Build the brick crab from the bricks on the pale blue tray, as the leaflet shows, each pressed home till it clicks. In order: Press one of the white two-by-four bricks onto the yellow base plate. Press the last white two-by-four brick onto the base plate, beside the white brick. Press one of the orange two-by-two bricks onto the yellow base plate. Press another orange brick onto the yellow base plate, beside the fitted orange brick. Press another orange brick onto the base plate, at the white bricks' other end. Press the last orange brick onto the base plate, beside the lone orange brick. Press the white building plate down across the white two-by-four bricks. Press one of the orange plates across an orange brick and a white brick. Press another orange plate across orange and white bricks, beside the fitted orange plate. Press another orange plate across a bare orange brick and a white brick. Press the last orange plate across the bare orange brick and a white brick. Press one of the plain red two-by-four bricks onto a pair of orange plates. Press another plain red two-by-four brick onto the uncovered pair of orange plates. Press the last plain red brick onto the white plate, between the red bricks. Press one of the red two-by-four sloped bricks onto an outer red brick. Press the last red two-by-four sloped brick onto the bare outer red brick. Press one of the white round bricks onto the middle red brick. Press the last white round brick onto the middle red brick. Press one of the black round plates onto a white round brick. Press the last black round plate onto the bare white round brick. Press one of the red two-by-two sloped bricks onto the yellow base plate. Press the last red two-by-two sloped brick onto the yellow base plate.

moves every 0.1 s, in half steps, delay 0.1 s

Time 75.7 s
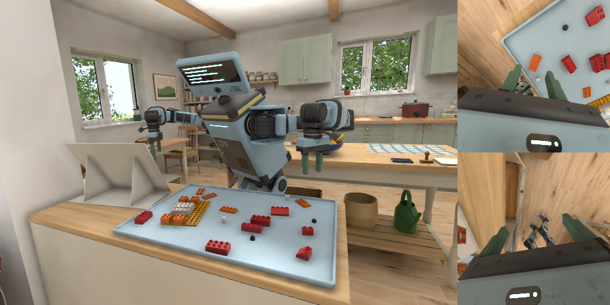C512 R387569594500600500500500600110e396519670 L573569458499600500409499459050e622528513

L530508503501496498500e503526520
L511506501
hold
L500500500
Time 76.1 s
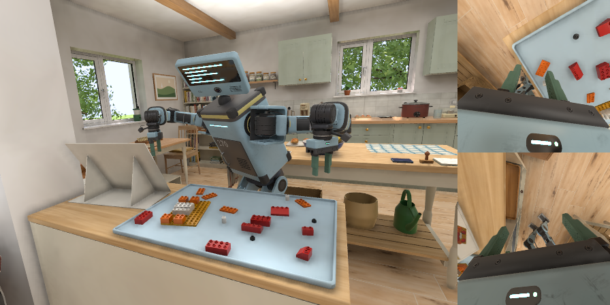C512 R387569594500600500500500600110e396519670 L580570459500600500410500457050e623532520

hold
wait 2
B497498495
B488492481
B476486464
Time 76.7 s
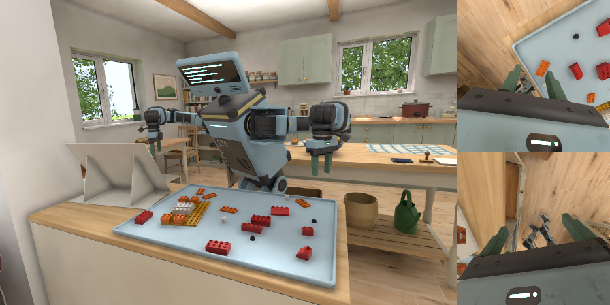C512 R387569595500600500501500600110e396519671 L579571459500600501410500457050e623532520

B469482453
B469481452
B476485463
B488493481
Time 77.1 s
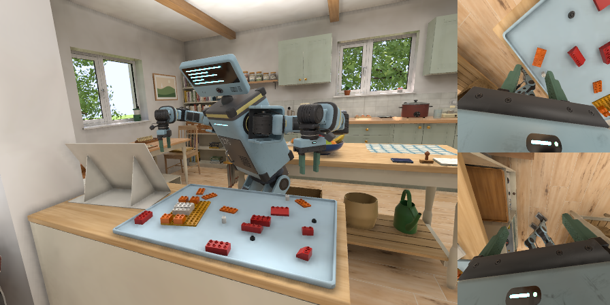C512 R395569624500600500513500599110e414519698 L569570465500600500405500469050e619532520

hold
hold
hold
hold
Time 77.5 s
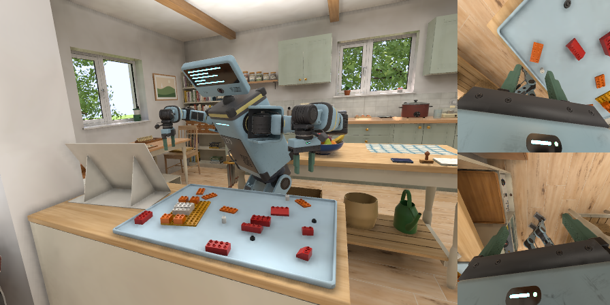C512 R398569630500600500517500599110e419519705 L566571466500600501404500472050e619532520

hold
hold
hold
L500494500
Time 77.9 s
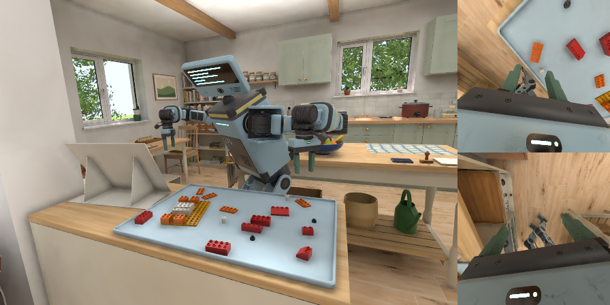C512 R398569631500600500517500599110e419519705 L566570466500600500404500472050e619532519

L500490500
L496494495
L490504490500502500500
L490530493
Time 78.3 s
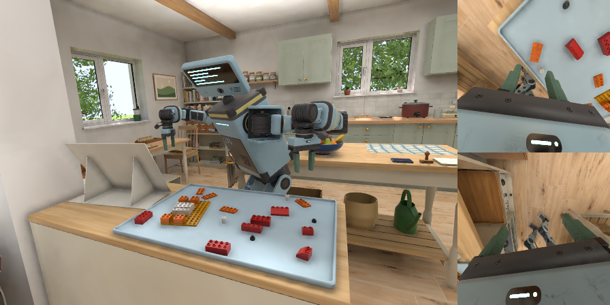C512 R398569631500600500517500599110e419519705 L566569466500600500404500472050e618531519

L497554496
L500566500e502524510
L500570500e502524510
L498572499e502500505
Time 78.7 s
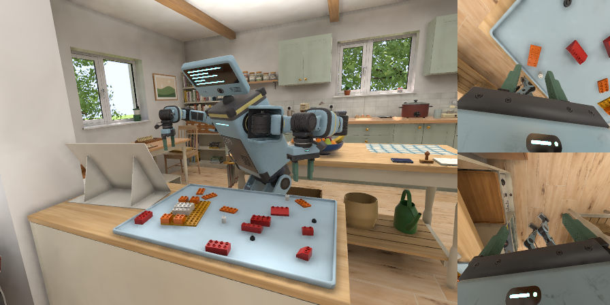C512 R398569631500600500517500599110e419519705 L565579465500600501404501473050e618534518

L498568499
L500550500
L500530500
L500512500
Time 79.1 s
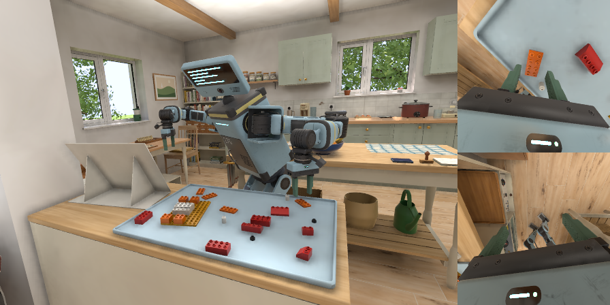C512 R398569631500600500517500599110e419519705 L565593465500600501404501473050e618534519

hold
hold
L500514500499498502500
L501528498
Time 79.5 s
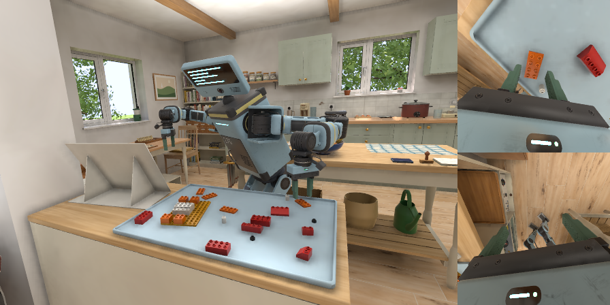C512 R398569631500600500517500599110e419519705 L565595465500600500404500473050e618535519

L503530499
L500526500500500500492e500490496
L500518500e502482496
L500508500e500482496
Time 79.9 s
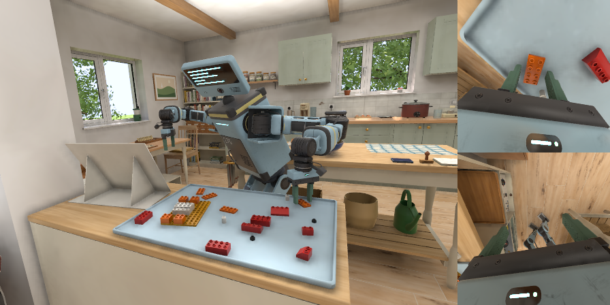C512 R398569631500600500517500599110e419519705 L565601465500600500404500472043e618535519

L500502500e501488498
L500500500500500500460
L500500500500500500460
L500500500500500500469
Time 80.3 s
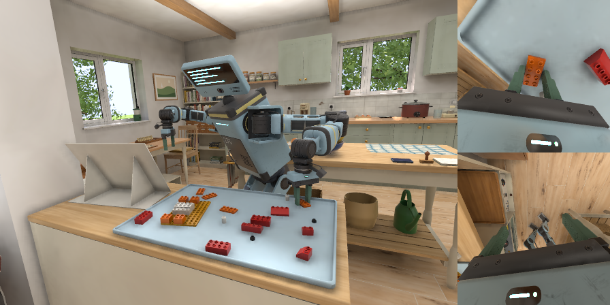C512 R398569631500600500517500599110e419519705 L565602465500600500404500472031e618532518

hold
hold
L500490500e500490500
L494476499e498470492
L473456495500502500500e494460477
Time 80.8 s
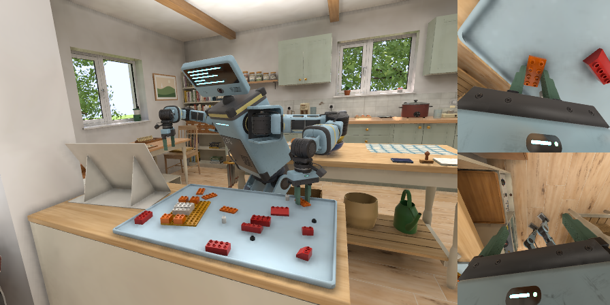C512 R398569631500600500517500599110e419519705 L565600465500600500404500472031e618531518

L450444491500506500500
L419456486500510500500
L393474479500514500500e459502399
L379488476500516500500e441510382
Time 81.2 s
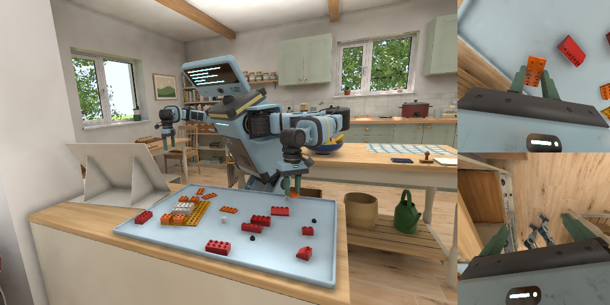C512 R398569631500600500517500599110e419519705 L551591462500600500403500477031e615525508

L375496474500514500500e427510382
L375498476499514502500e413510388
L374498478499516502500e405510397
L375498476497516501500e398510407
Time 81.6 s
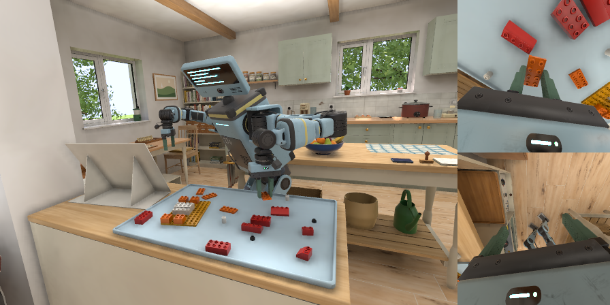C512 R398569631500600500517500599110e419519705 L524590457500600500401500489031e599527483

L375500476498516499500
L375498476500514500500
L374498478499514502500
L375498479499516502500
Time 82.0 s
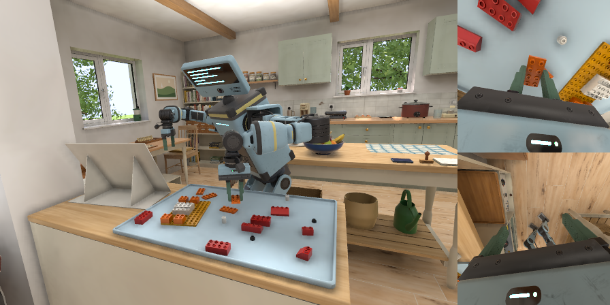C512 R398569631500600500517500599110e419519705 L496590451500600500400500500031e575529464

L376498477499516502500
L375498476499516502500e375506474
L376500477500514500500e379500485
L390506480499512502500
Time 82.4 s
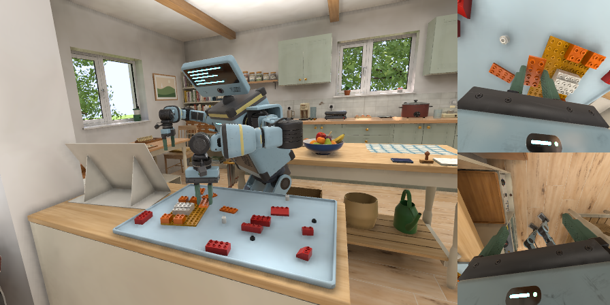C512 R398569631500600500517500599110e419519705 L469590446500600500401500512031e548531456

L412512482499512502500
L443512488
L472508492497504501500
L491506495
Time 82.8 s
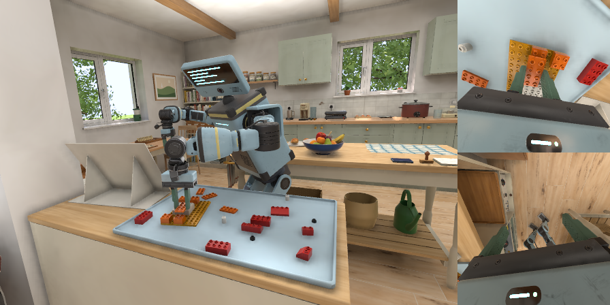C512 R398569631500600500517500599110e419519705 L452592443500600500402500518031e528532456

hold
hold
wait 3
L501498498
hold
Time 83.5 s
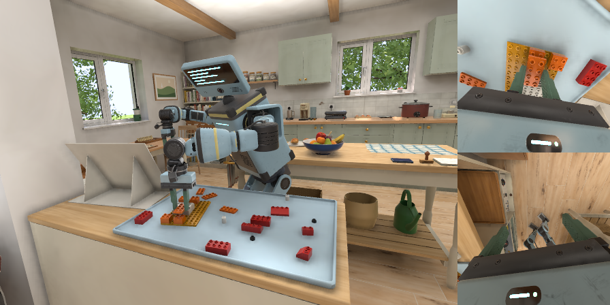C512 R398569631500600500517500599110e419519705 L452592443500600499402500519031e527532456

hold
hold
L502504505501500498500
L503506511
L502508510
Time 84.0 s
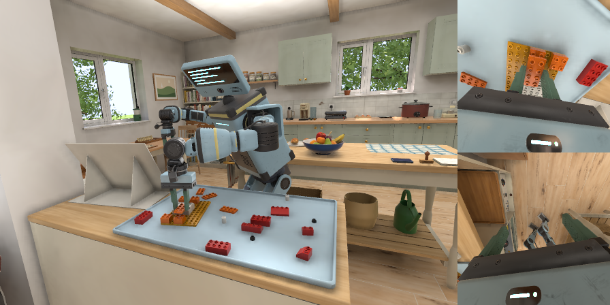C512 R398569631500600500517500599110e419519705 L452593443500600500402500519031e527532456

L502508505
L501506503
L501504503
L501506503
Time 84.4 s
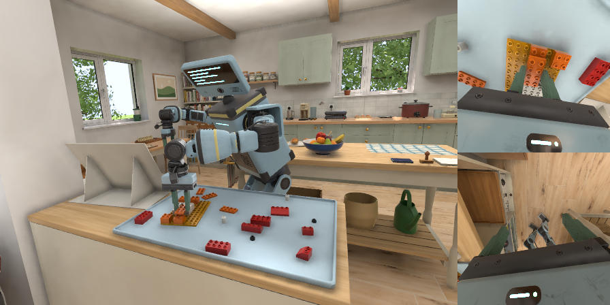C512 R398569631500600500517500599110e419519705 L452594445500600500402500519031e528532456

L501510503
hold
L502502501
L499502502
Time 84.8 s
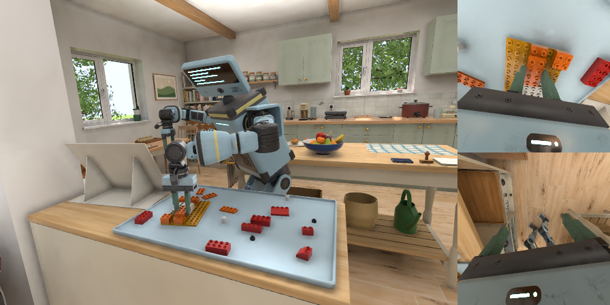C512 R398569631500600500517500599110e419519705 L452595445500600500402500519031e528533456

L496502500
L497506501
L500510500
L503518499
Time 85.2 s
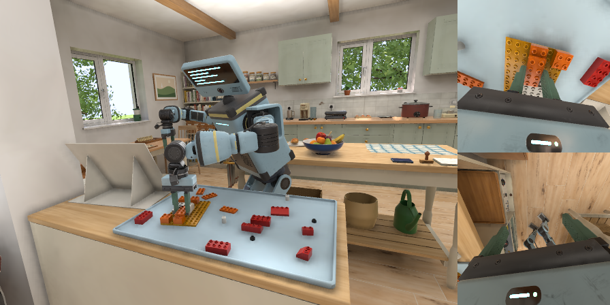C512 R398569631500600500517500599110e419519705 L452596445500600500402500519031e527533456

L503528499
L501526498
hold
hold
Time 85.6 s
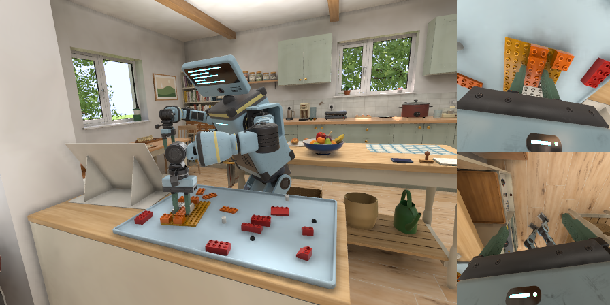C512 R398569631500600500517500599110e419519705 L452597445500600499402500519031e527534456

L503514499
L503506499
L503502499
L501500498503500499515
L500500500503500499508
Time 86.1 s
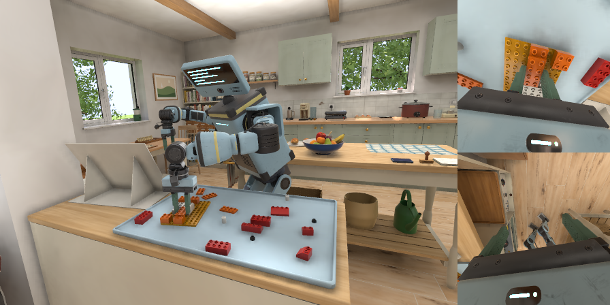C512 R398569631500600500517500599110e419519705 L452597445500600499402500519031e528534456

hold
L500500500
L500498500
L502490501500498500500
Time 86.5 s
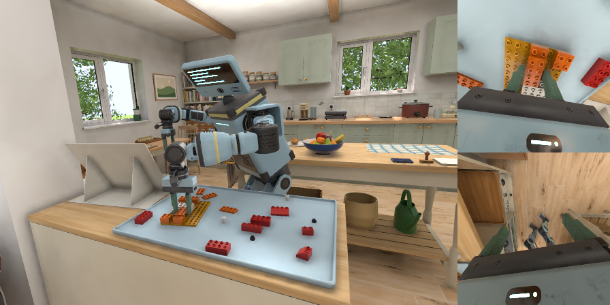C512 R398569631500600500517500599110e419519705 L452597445500600500402500519039e528534456

L504478500500496500500
L520472504500484500500
L539472512500468500500
L568482521500442500500
